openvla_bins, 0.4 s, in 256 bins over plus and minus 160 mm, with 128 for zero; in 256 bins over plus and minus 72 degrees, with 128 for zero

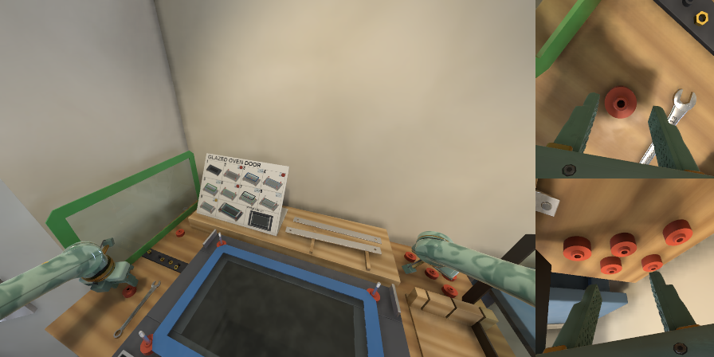R 584 300 621, 60 51 62, -42 -46 79, 50. L -485 355 606, -3 72 70, 100 -5 9, 51. Base. Head 0 30. Camera 658, 0 -87 -50

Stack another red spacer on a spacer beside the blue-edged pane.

157 145 153 130 124 118 115 128 128 128 128 128 128 118 128 128 128 128 128
